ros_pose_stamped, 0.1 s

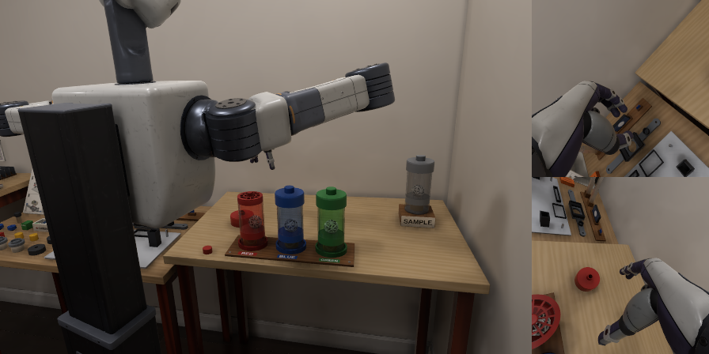R 522 -13 1070, 0 -1 -100, 50 87 -1, 96, tips 15 -12 123, 24 106 124, 6 107 125, -10 40 66, -22 39 59. L 467 391 1093, 1 0 -100, -100 0 -1, 32, tips 15 -24 124, 24 -70 125, 6 -70 125, -10 -40 66, -22 -39 60. Base. Camera -494 -608 1391, 83 48 -30, 48 -87 -5
right_pose: {position: {x: 0.5225, y: -0.0132, z: 1.0704}, orientation: {x: 0.257, y: 0.966, z: -0.004, w: 0.000}}
right_gripper: {position: 0.0960}
right_thumb: {thumb_x: 0.0152, thumb_y: -0.0120, thumb_z: 0.1230}
right_index: {index_x: 0.0236, index_y: 0.1058, index_z: 0.1242}
right_middle: {middle_x: 0.0063, middle_y: 0.1065, middle_z: 0.1254}
right_ring: {ring_x: -0.0099, ring_y: 0.0400, ring_z: 0.0656}
right_little: {little_x: -0.0216, little_y: 0.0385, little_z: 0.0591}
left_pose: {position: {x: 0.4669, y: 0.3906, z: 1.0931}, orientation: {x: -0.706, y: 0.708, z: -0.003, w: 0.005}}
left_gripper: {position: 0.0316}
left_thumb: {thumb_x: 0.0148, thumb_y: -0.0235, thumb_z: 0.1240}
left_index: {index_x: 0.0237, index_y: -0.0700, index_z: 0.1254}
left_middle: {middle_x: 0.0062, middle_y: -0.0702, middle_z: 0.1253}
left_ring: {ring_x: -0.0103, ring_y: -0.0400, ring_z: 0.0658}
left_little: {little_x: -0.0218, little_y: -0.0387, little_z: 0.0598}
base: {forward: 0.0000, left: 0.0000, turn_left: 0.000}

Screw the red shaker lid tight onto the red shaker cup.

right_pose: {position: {x: 0.5313, y: 0.0253, z: 1.0230}, orientation: {x: 0.257, y: 0.966, z: -0.001, w: 0.002}}
right_thumb: {thumb_x: 0.0150, thumb_y: -0.0127, thumb_z: 0.1230}
right_index: {index_x: 0.0237, index_y: 0.1063, index_z: 0.1240}
right_middle: {middle_x: 0.0062, middle_y: 0.1068, middle_z: 0.1252}
right_ring: {ring_x: -0.0099, ring_y: 0.0400, ring_z: 0.0658}
right_little: {little_x: -0.0214, little_y: 0.0385, little_z: 0.0592}
left_pose: {position: {x: 0.4668, y: 0.3900, z: 1.0931}, orientation: {x: -0.706, y: 0.708, z: -0.004, w: 0.004}}
left_gripper: {position: 0.0314}
left_thumb: {thumb_x: 0.0150, thumb_y: -0.0239, thumb_z: 0.1240}
left_index: {index_x: 0.0237, index_y: -0.0704, index_z: 0.1250}
left_middle: {middle_x: 0.0061, middle_y: -0.0709, middle_z: 0.1253}
left_ring: {ring_x: -0.0104, ring_y: -0.0399, ring_z: 0.0657}
left_little: {little_x: -0.0215, little_y: -0.0387, little_z: 0.0599}
base: {forward: 0.0001, left: -0.0001, turn_left: 0.000}
